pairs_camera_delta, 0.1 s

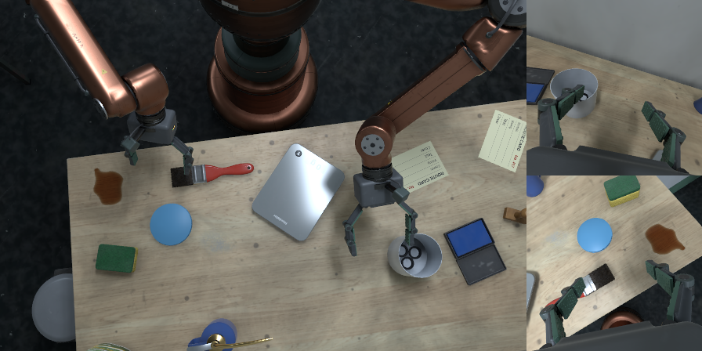R -259 -26 1101, -7 59 81, -98 -17 4, 126. L 275 163 1014, 15 91 39, -98 18 -3, 122. Camera 1159, -1 -18 -98

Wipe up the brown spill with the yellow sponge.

R: position x=-7 y=-76 z=+7 rotation rx=+3.0 ry=+0.3 rz=-1.1 | L: position x=-77 y=+5 z=+5 rotation rx=+4.0 ry=-0.1 rz=+2.0
